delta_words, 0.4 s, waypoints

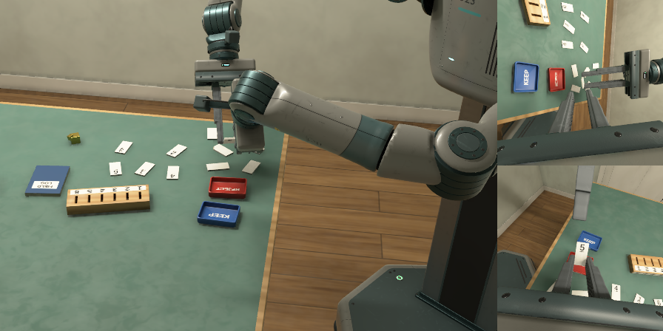R -20 793 1292, 8 74 -67, -99 0 -12, 24. L 4 740 1213, -9 71 70, -10 -70 71, 26. Camera 1706, 2 56 83, 100 -3 0

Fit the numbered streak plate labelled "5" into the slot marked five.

R right 10 up 2 near 12 tipnear 2 close 24 L left 5 down 10 away 11 tipaway 1 tipleft 1
